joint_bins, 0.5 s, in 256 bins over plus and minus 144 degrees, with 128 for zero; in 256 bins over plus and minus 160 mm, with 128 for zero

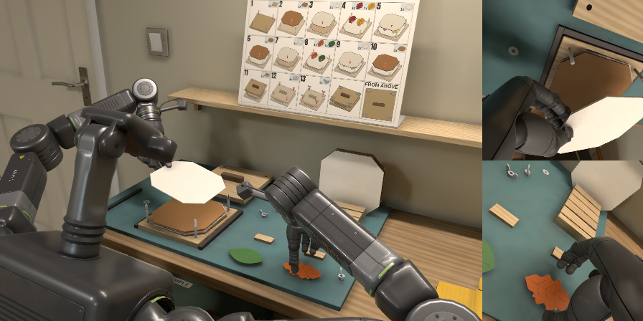R joints 143 71 -86 134 86 -90 63, 465 -253 54, 0 0 -100, 100 0 0, 59, tips 15 10 124, 24 84 126, 6 84 125, -10 40 66, -22 39 60. L joints 136 38 -92 67 145 -110 106, 539 142 146, -55 -81 -22, 0 -26 97, 0, tips 15 -41 124, 24 -53 125, 6 -53 124, -10 -42 56, -22 -42 51. Torso joints 56. Base. Camera -238 -512 578, 80 46 -39, 49 -87 -1

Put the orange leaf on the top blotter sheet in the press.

127 129 128 129 127 129 128 156 128 128 128 128 128 128 128 128 128 128 128 128 128 128 128 124 131 128 132 125 132 126 0 128 128 128 128 128 128 128 128 128 128 128 128 128 128 128 128 128 128 128
